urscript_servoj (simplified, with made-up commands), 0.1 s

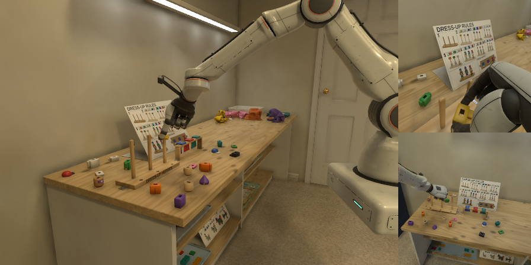R joints 15 31 94 -71 35 116, 770 -276 185, 46 3 -89, 12 -99 3, 21, tips 21 37 176, 22 95 178, 9 64 89, -14 61 80, -31 59 72. Torso joints 491. Base. Camera 526 732 415, 9 -97 -21, -100 -9 0
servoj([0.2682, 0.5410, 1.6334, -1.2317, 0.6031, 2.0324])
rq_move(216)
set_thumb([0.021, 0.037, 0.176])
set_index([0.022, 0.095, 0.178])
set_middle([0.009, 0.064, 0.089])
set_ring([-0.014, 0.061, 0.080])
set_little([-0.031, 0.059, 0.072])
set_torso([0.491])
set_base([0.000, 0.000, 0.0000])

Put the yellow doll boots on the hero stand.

servoj([0.1552, 0.6631, 1.3826, -1.2061, 0.9468, 1.9686])
rq_move(244)
set_thumb([0.022, 0.049, 0.174])
set_index([0.023, 0.083, 0.175])
set_ring([-0.014, 0.061, 0.079])
set_little([-0.030, 0.059, 0.073])
set_base([0.000, 0.000, 0.0002])
